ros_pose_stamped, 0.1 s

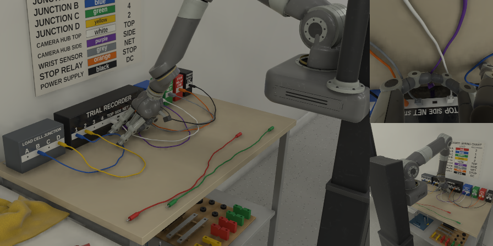R 686 72 14, 42 2 -91, 9 99 6, 0, tips 0 -12 158, 30 114 165, 0 7 161, -30 105 172. Base. Camera -388 1323 761, 52 -76 -40, -82 -58 3
pose: {position: {x: 0.6862, y: 0.0720, z: 0.0144}, orientation: {x: 0.050, y: 0.975, z: 0.022, w: 0.216}}
gripper: {position: 0.0000}
thumb: {thumb_x: 0.0000, thumb_y: -0.0116, thumb_z: 0.1582}
index: {index_x: 0.0303, index_y: 0.1139, index_z: 0.1653}
middle: {middle_x: 0.0000, middle_y: 0.0067, middle_z: 0.1606}
ring: {ring_x: -0.0303, ring_y: 0.1053, ring_z: 0.1720}
base: {forward: 0.0000, left: 0.0000, turn_left: 0.000}

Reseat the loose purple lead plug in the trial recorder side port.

pose: {position: {x: 0.6659, y: 0.0689, z: 0.0152}, orientation: {x: 0.041, y: 0.975, z: 0.023, w: 0.216}}
thumb: {thumb_x: 0.0000, thumb_y: -0.0046, thumb_z: 0.1542}
index: {index_x: 0.0303, index_y: 0.1059, index_z: 0.1703}
middle: {middle_x: 0.0000, middle_y: -0.0043, middle_z: 0.1536}
ring: {ring_x: -0.0303, ring_y: 0.1073, ring_z: 0.1700}
